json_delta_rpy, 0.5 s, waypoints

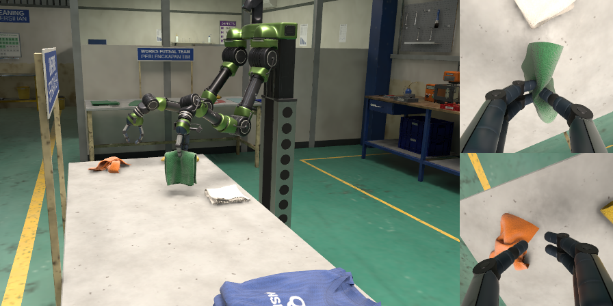R 733 -39 936, 14 0 -99, -97 17 -14, 26, tips 0 -22 145, 12 21 147, -12 21 147. L 589 516 983, 12 7 -99, 53 84 12, 2, tips 0 12 144, 12 -8 146, -12 -6 145. Base. Camera 999 2356 1441, -32 -92 -23, -95 32 1

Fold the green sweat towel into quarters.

{"right": {"position": {"x": -0.1, "y": -0.2, "z": 0.0}, "rotation": {"roll": -0.2, "pitch": 0.5, "yaw": -0.1}, "thumb": {"thumb_x": 0.0, "thumb_y": -0.5, "thumb_z": 0.4}, "index": {"index_x": 0.0, "index_y": -0.3, "index_z": -0.1}, "middle": {"middle_x": 0.0, "middle_y": 0.3, "middle_z": 0.2}}, "left": {"position": {"x": 48.7, "y": 61.9, "z": -0.6}, "rotation": {"roll": 0.9, "pitch": -0.3, "yaw": -0.8}, "grip": 0.00, "thumb": {"thumb_x": 0.0, "thumb_y": -23.0, "thumb_z": -12.3}, "index": {"index_x": 0.0, "index_y": 18.0, "index_z": -8.8}, "middle": {"middle_x": 0.0, "middle_y": 17.8, "middle_z": -9.2}}, "base": {"forward": 0.0, "left": 0.2, "turn_left": 0.0}}
